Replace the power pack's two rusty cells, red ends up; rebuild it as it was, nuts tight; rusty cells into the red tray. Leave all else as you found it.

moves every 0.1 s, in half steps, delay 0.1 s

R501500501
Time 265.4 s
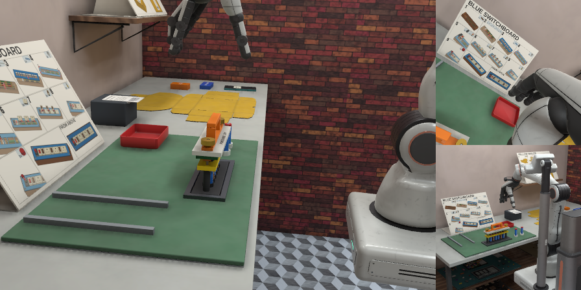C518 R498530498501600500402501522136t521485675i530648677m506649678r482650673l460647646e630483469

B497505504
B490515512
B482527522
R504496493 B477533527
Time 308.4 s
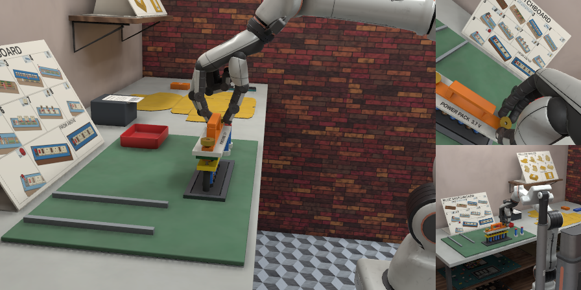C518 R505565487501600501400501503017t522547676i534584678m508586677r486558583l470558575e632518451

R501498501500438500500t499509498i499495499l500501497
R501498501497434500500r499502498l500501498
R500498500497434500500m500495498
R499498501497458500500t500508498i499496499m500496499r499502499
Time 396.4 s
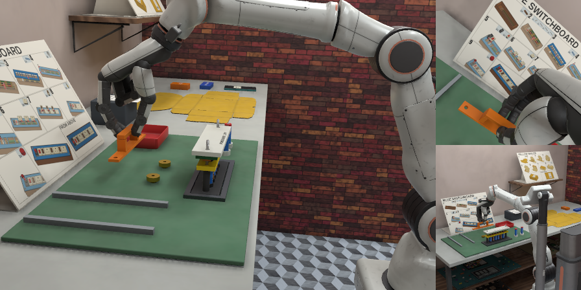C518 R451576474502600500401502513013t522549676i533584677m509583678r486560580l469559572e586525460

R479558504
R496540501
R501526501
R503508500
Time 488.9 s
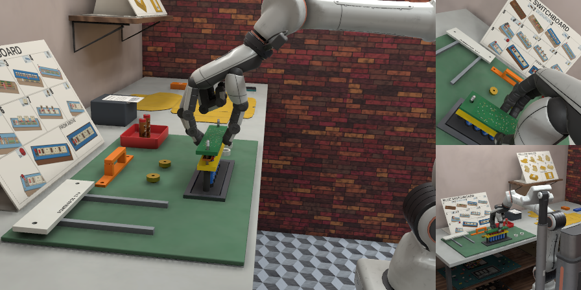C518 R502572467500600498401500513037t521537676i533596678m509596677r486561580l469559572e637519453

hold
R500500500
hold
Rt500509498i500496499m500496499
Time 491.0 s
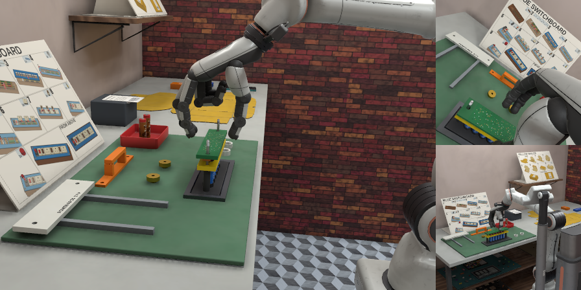C518 R500564466500600498401500513065t521523676i534610678m509610678r486557594l469556584e635519453

R444476463
R428492450
R417504445
R414516442
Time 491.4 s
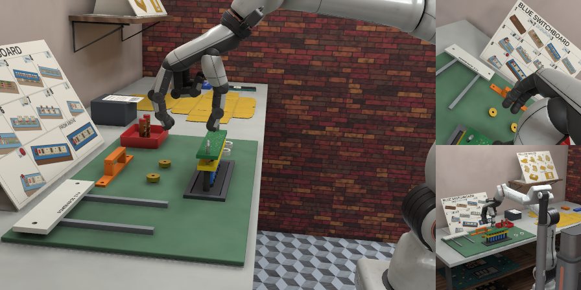C518 R485562456501600499401501513066t521523676i534610678m509610678r486557594l469556584e619518455

R414520442
R415524443500498503500
R415526443
R417526445500500503500
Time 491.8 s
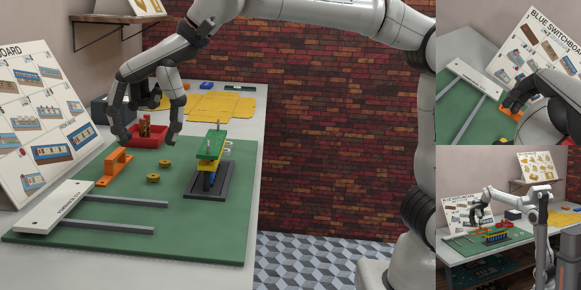C518 R463568442501600500401501512066t521523676i534610678m509610678r486557594l469556584e600520453

R417526445
R415530443500500503500
R417534445
R421536449
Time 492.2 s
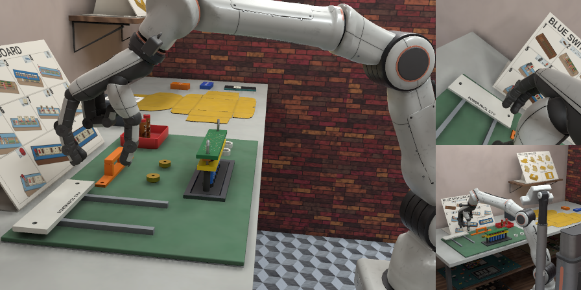C518 R444575429501600500401501512066t521523676i534610678m509610678r486557594l469556584e580528448

R432538455
R453536470
R473530484
R489514494
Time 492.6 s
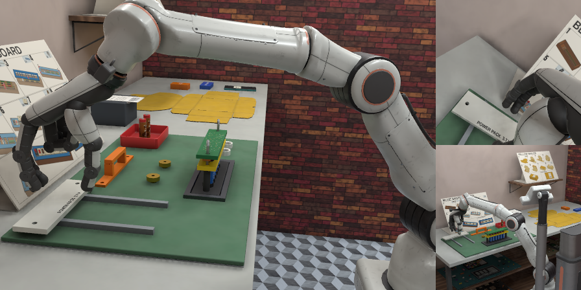C518 R435583423501600500401501512066t521523676i534610678m509610678r486557594l469556584e568536444

hold
hold
hold
R503498503500500500500
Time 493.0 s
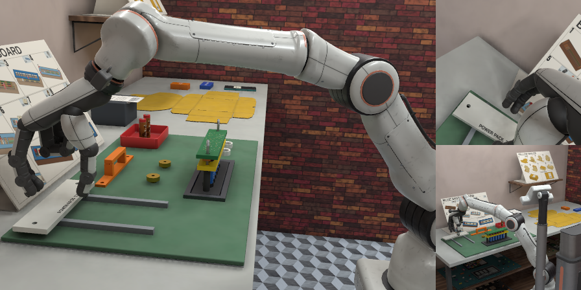C518 R435583423500600500401500512066t521523676i534610678m509610678r486557594l469556584e569536444

R503500503
R500514503
R497528503
R499532504
R501522504
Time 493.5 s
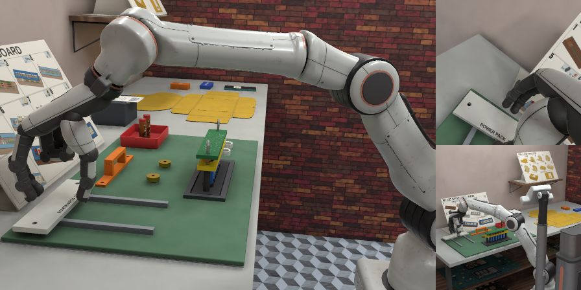C518 R434587423501600500401501512066t521523676i534610678m509610678r486557594l469556584e569536445

R503510503
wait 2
R501498501
hold
Rt500505500i500495500m500495500
R503498500
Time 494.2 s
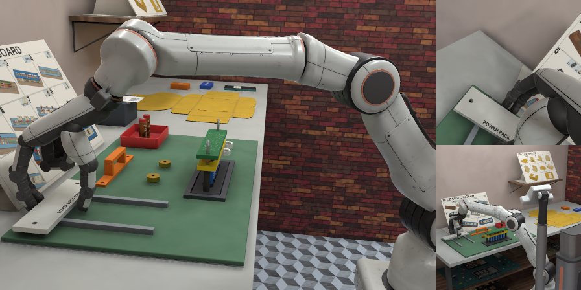C518 R434590424500600500401500512065t521523676i534610678m509610678r486557594l469556584e569536445

R503498500501498501500i500495500m500495500
Rt500504500i500495500m500496500
R501496501500500500500
Rt500499500i500499500m500499500
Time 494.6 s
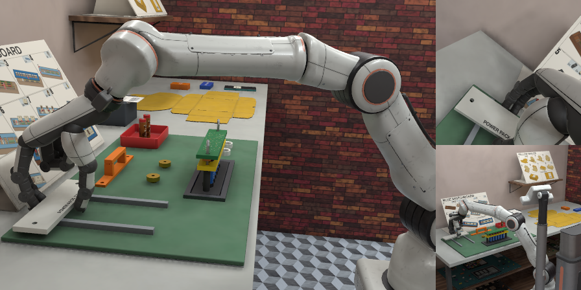C518 R434590423500600501401500511054t521528677i534603678m509604678r486557594l469556584e569536445

Rt501505499i500498499m500498499r500500498l501500499
Rt501512498i499495499m500495498r500500496l501501496
R504488501t501515497i499494498m500494498r500500496
R506472503i499494499r500500496l501501496
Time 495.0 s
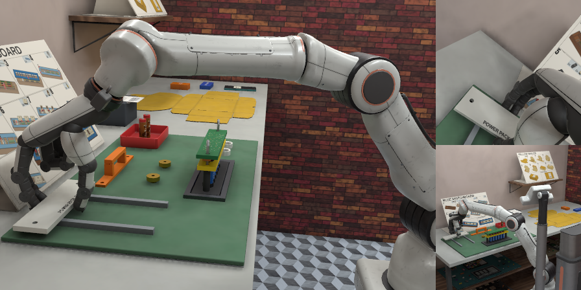C518 R434590423500600501401500512052t521529676i533603678m509602677r486557591l470556582e569536445

R520456514t501514498i500492499m500493499r500500496l501501497
R544448530r500500496l501501497
R566446544r500501496l500501497
R580450553r500501496l500500497
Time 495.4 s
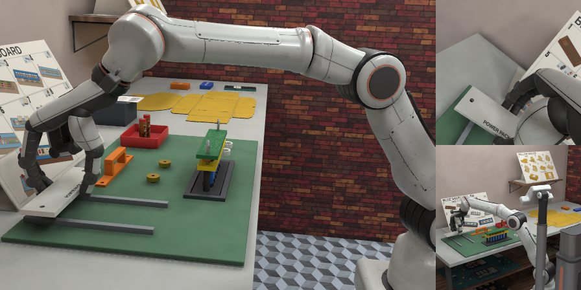C518 R443579429500600500401500512051t521530676i534602678m509602678r486557585l470558577e578530448

R583456555t501512498i499494499m499494498r499501496l500501497
R586460558t501511498m499495498r499501496l500501497
R589464558t501510498i499495499l500501497
R589466558500502497500t501510499r500502498l500501498
